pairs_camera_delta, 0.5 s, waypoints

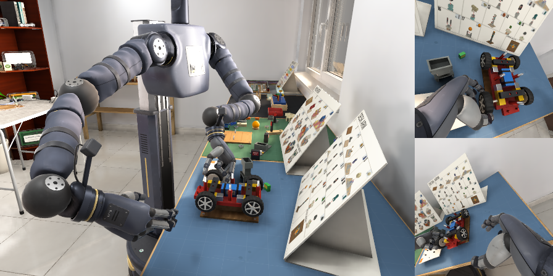R -112 151 621, 32 13 94, 85 40 -35, 69, tips 15 4 124, 24 88 126, 6 88 125, -10 40 66, -22 39 59. L 23 122 885, -45 76 -47, -85 -52 -2, 31, tips 14 -15 124, 15 -79 125, 6 -45 63, -10 -43 56, -22 -42 50. Base. Camera 1216, 0 -94 -33

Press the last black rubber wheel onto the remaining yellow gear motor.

R: position x=+0 y=+0 z=+0 rotation rx=-0.1 ry=-0.1 rz=+0.0 grip=+1 thumb thumb_x=+0 thumb_y=-1 thumb_z=+0 index index_x=+0 index_y=+0 index_z=+0 middle middle_x=+0 middle_y=+0 middle_z=+0 ring ring_x=+0 ring_y=+0 ring_z=+0 little little_x=+0 little_y=+0 little_z=-1 | L: position x=-1 y=+1 z=-5 rotation rx=+0.7 ry=-0.4 rz=-0.3 grip=-15 thumb thumb_x=+3 thumb_y=-35 thumb_z=-10 index index_x=+4 index_y=+35 index_z=-10 middle middle_x=+0 middle_y=+0 middle_z=+0 ring ring_x=+0 ring_y=+0 ring_z=+0 little little_x=+1 little_y=+1 little_z=+1 | base forward=+0 left=+0 turn_left=+0.0
